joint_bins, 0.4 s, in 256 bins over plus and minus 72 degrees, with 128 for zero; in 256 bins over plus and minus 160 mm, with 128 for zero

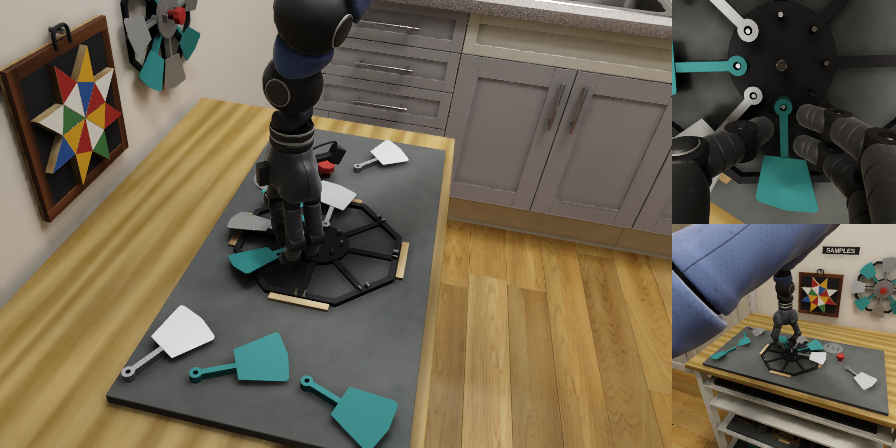R joints -25 124 -1 116 -51 15 33, 577 -604 44, 0 -1 -100, -9 100 -1, 18, tips 0 -21 176, 15 20 177, -15 20 178. Torso joints 576. Base. Camera 804 35 609, -34 -72 -61, -92 38 7

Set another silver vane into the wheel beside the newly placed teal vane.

132 129 127 129 126 131 128 31 128 128 128 128 126 128 128 128 128 128 128 128 128
